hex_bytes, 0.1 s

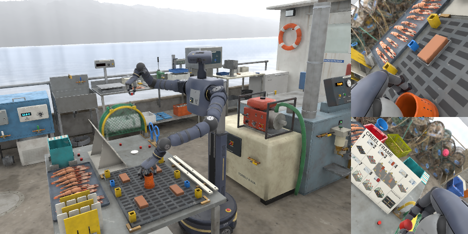R -359 403 1998, 0 100 0, -81 0 -59, 5, tips 15 33 124, 15 61 125, 7 45 64, -10 41 58, -22 41 52. L -181 757 1315, 1 100 0, 97 -1 23, 44, tips 15 -15 124, 24 -74 125, 7 -76 126, -10 -43 56, -22 -41 51. Base. Camera 829, -1 29 96, 100 3 0

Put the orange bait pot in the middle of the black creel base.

800800800800800800FFF800800800800800800800800800800800800800800800800800800800800800B147F28A081980D7B48108027B4810800800800800800800800800800
